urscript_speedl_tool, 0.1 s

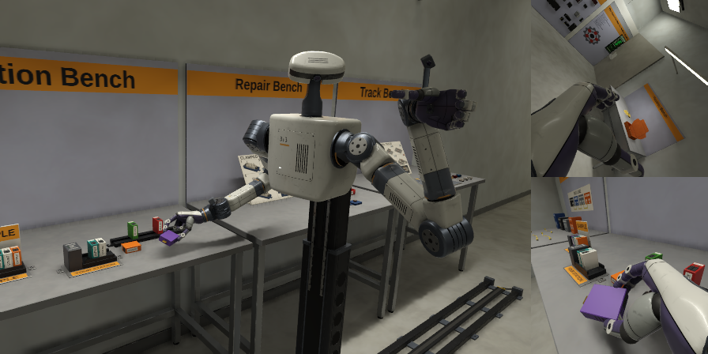R -341 577 1458, -44 66 -61, -90 -33 29, 46, tips 15 17 124, 24 78 125, 6 78 125, -10 42 57, -22 41 52. L 288 -1 706, -71 -7 -70, -70 -1 71, 96, tips 15 12 123, 21 -106 124, 4 -106 125, -13 -107 122, -28 -104 102. Camera 654, 1 22 98, 100 -4 0

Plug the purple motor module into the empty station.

speedl(in_tool([0.065, 0.074, 0.021, -0.03, 0.00, -0.70]), a=5) # right
rq_move(170) # right
set_thumb([0.000, 0.000, 0.000]) # right
set_index([0.000, 0.000, 0.000]) # right
set_middle([0.000, 0.000, 0.000]) # right
set_ring([0.000, 0.000, 0.000]) # right
set_little([0.000, 0.000, 0.000]) # right
speedl(in_tool([0.000, 0.000, 0.000, 0.00, 0.00, 0.00]), a=5) # left
rq_move(0) # left
set_thumb([0.000, 0.000, 0.000]) # left
set_index([0.000, 0.000, 0.000]) # left
set_middle([0.000, 0.000, 0.000]) # left
set_ring([0.000, 0.000, 0.000]) # left
set_little([0.000, 0.000, 0.000]) # left
